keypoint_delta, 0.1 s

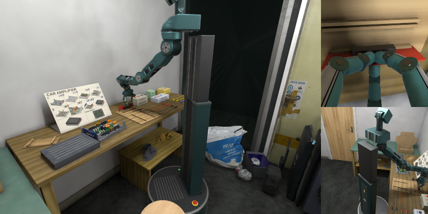R -318 528 1458, -18 98 -2, -94 -18 -29, 0, tips 0 -7 152, 6 3 152, -9 5 152. Base. Camera 1422, 0 35 94, 100 0 0

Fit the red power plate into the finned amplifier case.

R500494500t500512493i485492490m516491490 B500500500
